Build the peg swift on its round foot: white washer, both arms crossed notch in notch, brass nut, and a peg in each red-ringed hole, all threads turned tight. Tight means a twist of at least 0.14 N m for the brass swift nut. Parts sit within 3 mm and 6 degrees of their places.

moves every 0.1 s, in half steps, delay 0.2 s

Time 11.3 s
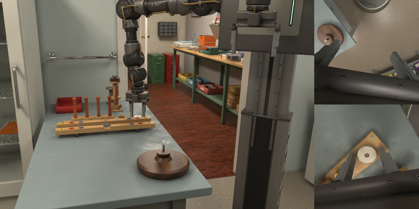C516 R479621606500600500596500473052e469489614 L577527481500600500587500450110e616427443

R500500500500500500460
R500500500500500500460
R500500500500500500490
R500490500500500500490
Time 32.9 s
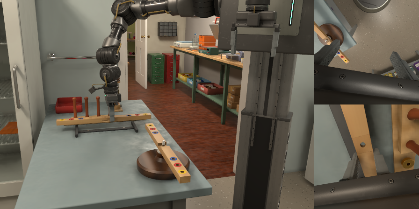C516 R451610574500600500475500597029e467489610 L577528481500600500587500450110e616427443

R569452396
R574478385
R578492378e461522403
R581496381
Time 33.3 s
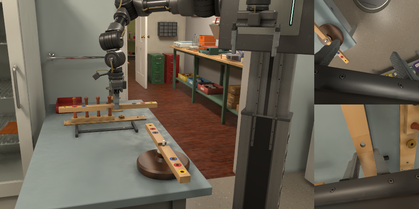C516 R461596559499600500475500597029e465489605 L577527481500600500587500450110e616427443

R581496381
R584498382
R582498383
R581498381e493522352
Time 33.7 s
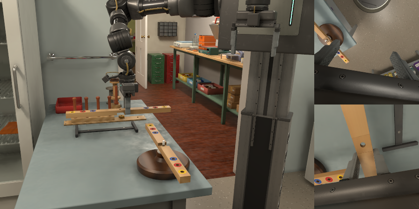C516 R476595537500600500475500597029e458494582 L577527481500600500587500450110e616427443

R580498382e505516345
R580496382
R581494381
R581496384
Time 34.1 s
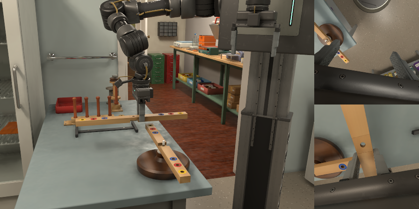C516 R491595514500600500475500597029e459498553 L577527481500600500587500450110e616427443

R578498387
R573498392
R565502407
R554506424e546498417
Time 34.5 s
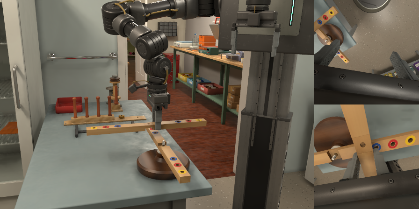C516 R506595492500600500475500597029e467501527 L577527481500600500587500450110e616427443

R534512452e535490440
R516512474e519486466
R504510491
hold
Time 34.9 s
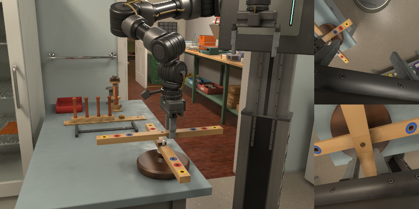C516 R515596479500600501475499597029e475501514 L577528481500600500587500450110e616427443

hold
hold
hold
R501500502
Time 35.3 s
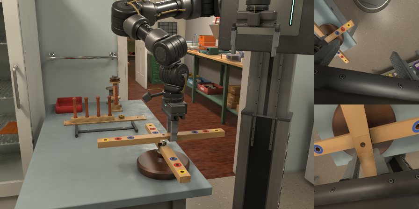C516 R515597478500600500475500597029e475501514 L577527481500600500587500450110e616427443

R501504502
R501508502
R500512500
R500512500
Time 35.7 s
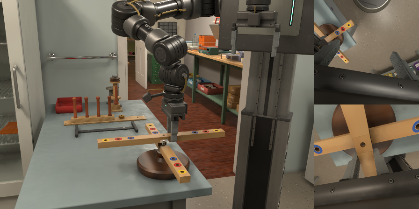C516 R515598478500600500475500597029e475501514 L577527481500600500587500450110e616427443

R500510500
R500510500
R500510500
R500510500
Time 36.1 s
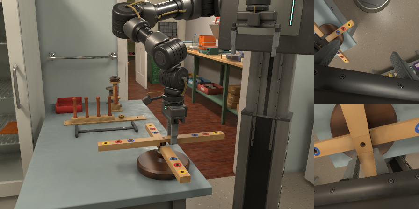C516 R515601478500600500475500597029e475503514 L577527481500600500587500450110e616427443

R500510500
R500510500
R501510502
R502510499
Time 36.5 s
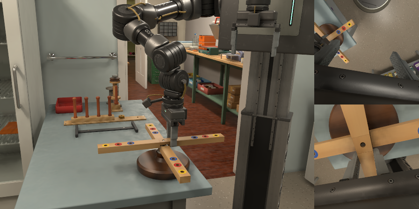C516 R515603478500600500475500597029e476505514 L577527481500600500587500450110e616427443

R502512499
R500510500
R500510500
R500508500
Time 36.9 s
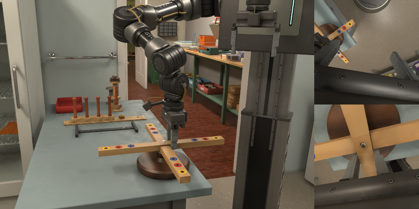C516 R516605478500600500475500597029e476506514 L577527481500600500587500450110e616427443

hold
R500498500
hold
hold
hold
